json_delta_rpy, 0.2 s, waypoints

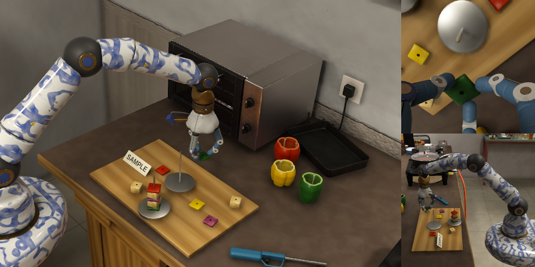R 587 -178 134, 1 -1 -100, 96 30 1, 30, tips 0 -26 147, 16 9 144, -21 14 146. Camera -310 -1024 1058, 59 57 -57, 71 -70 5

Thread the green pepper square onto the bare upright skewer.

{"arm": {"position": {"x": -24.8, "y": 21.3, "z": 43.2}, "rotation": {"roll": 0.2, "pitch": 0.5, "yaw": 7.8}, "grip": 0.11, "thumb": {"thumb_x": 0.0, "thumb_y": 6.6, "thumb_z": -2.4}, "index": {"index_x": -0.3, "index_y": -0.3, "index_z": -0.1}, "middle": {"middle_x": 5.5, "middle_y": -8.6, "middle_z": -3.1}}}
